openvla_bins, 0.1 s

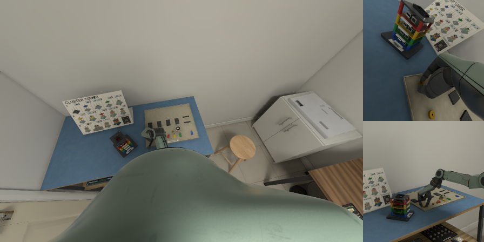R -258 155 984, 0 53 85, -83 -47 29, 3, tips 19 41 148, 21 72 150, 8 53 80, -13 49 71. Base. Camera 941, 0 -53 -85

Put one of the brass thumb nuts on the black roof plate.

127 123 120 128 128 129 0 128 128 128 128 128 128 128 128 128 128 128 128 128 128 128
